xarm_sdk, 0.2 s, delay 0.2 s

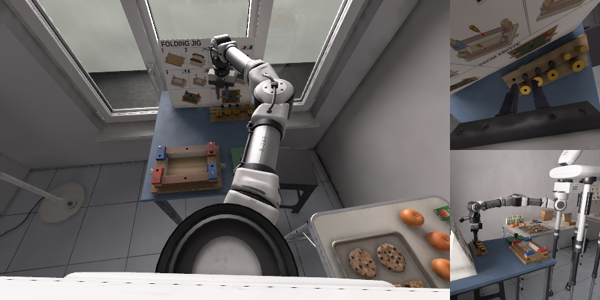R 918 29 96, 0 0 -100, -15 -99 0, 27. Base. Head 1 55. Camera 242 2 620, 58 1 -82, 2 -100 0
arm.set_servo_cartesian([917.9, 29.3, 95.8, -180.0, 0.1, -8.4])
arm.set_gripper_position(210)
base.move(0.0, 0.0, 0.0)
head.move(1.3, 54.9)

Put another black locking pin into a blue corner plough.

arm.set_servo_cartesian([918.6, 29.0, 53.8, -180.0, 0.1, -8.4])
base.move(0.0, 0.1, 0.0)
